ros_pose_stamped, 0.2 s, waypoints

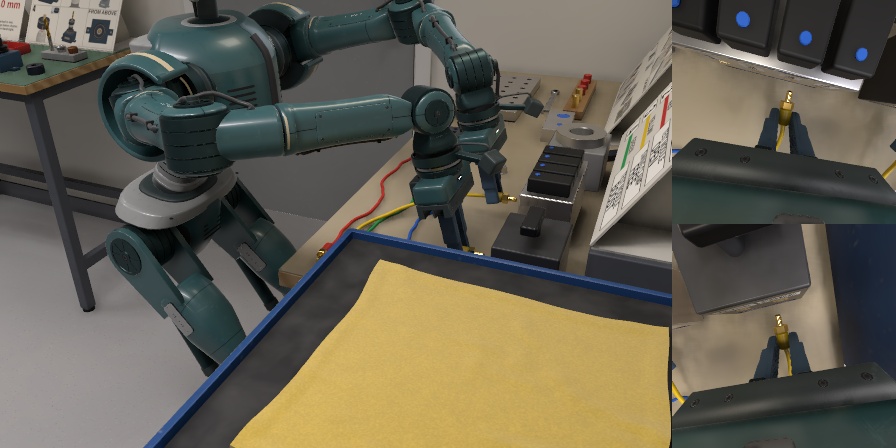R 581 -209 50, 27 0 -96, -1 -100 0, 16. L 585 -19 50, 26 0 -97, 1 -100 0, 16. Base. Camera 798 -1014 547, -40 78 -48, 90 44 -4
right_pose: {position: {x: 0.5815, y: -0.2093, z: 0.0497}, orientation: {x: -0.991, y: 0.003, z: -0.134, w: 0.001}}
right_gripper: {position: 0.0155}
left_pose: {position: {x: 0.5847, y: -0.0193, z: 0.0502}, orientation: {x: -0.991, y: -0.005, z: -0.130, w: 0.002}}
left_gripper: {position: 0.0156}
base: {forward: 0.0000, left: 0.0000, turn_left: 0.000}

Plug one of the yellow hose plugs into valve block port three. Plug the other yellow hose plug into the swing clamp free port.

right_pose: {position: {x: 0.5890, y: -0.2160, z: 0.0507}, orientation: {x: -0.991, y: 0.003, z: -0.134, w: 0.001}}
right_gripper: {position: 0.0000}
left_pose: {position: {x: 0.5911, y: -0.0140, z: 0.0502}, orientation: {x: -0.992, y: -0.001, z: -0.128, w: 0.003}}
left_gripper: {position: 0.0000}
base: {forward: -0.0001, left: -0.0002, turn_left: 0.000}
